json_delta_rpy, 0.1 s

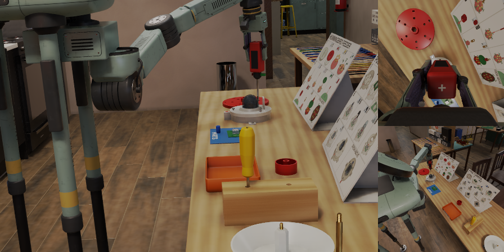R 640 542 1018, 10 14 -99, 87 -49 2, 41. Base. Camera 490 -1420 1291, -5 96 -26, 100 4 -6

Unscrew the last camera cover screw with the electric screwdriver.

{"arm": {"position": {"x": 0.3, "y": -17.7, "z": 14.0}, "rotation": {"roll": 0.0, "pitch": -0.2, "yaw": -1.9}, "grip": 0.25}}
